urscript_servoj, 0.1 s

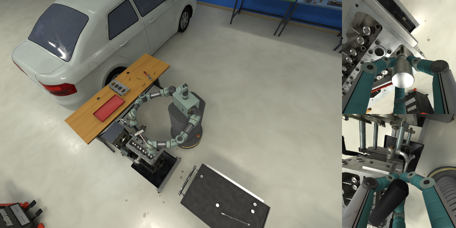R joints 86 32 -73 75 110 -108 -104, 658 -209 961, 26 7 -96, -97 1 -26, 4, tips 0 -9 146, 9 5 147, -9 6 146. L joints 99 24 -92 61 124 -107 -20, 665 199 986, 15 2 -99, 2 100 2, 14, tips 0 24 146, 11 -4 146, -9 -3 145. Torso joints 321. Base. Camera 645 712 2515, -24 -44 -87, -79 61 -9
servoj([1.5014, 0.5506, -1.2718, 1.3013, 1.9196, -1.8897, -1.8189]) # right
rq_move(248) # right
set_thumb([0.000, -0.009, 0.146]) # right
set_index([0.009, 0.005, 0.147]) # right
set_middle([-0.009, 0.006, 0.146]) # right
servoj([1.7217, 0.4194, -1.6089, 1.0656, 2.1635, -1.8711, -0.3509]) # left
rq_move(229) # left
set_thumb([0.000, 0.024, 0.146]) # left
set_index([0.011, -0.004, 0.146]) # left
set_middle([-0.009, -0.003, 0.145]) # left
set_torso([0.321])
set_base([0.000, 0.000, 0.0000])

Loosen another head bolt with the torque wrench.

servoj([1.5332, 0.5882, -1.2885, 1.3843, 1.9702, -1.9167, -1.7175]) # right
rq_move(253) # right
set_thumb([0.000, -0.006, 0.145]) # right
set_index([0.008, 0.005, 0.147]) # right
set_middle([-0.009, 0.001, 0.146]) # right
servoj([1.7509, 0.4203, -1.6042, 1.0768, 2.1905, -1.9048, -0.3560]) # left
rq_move(207) # left
set_thumb([0.000, -0.011, 0.124]) # left
set_index([-0.015, 0.020, 0.120]) # left
set_middle([0.019, 0.020, 0.116]) # left
set_base([0.000, 0.000, 0.0007])
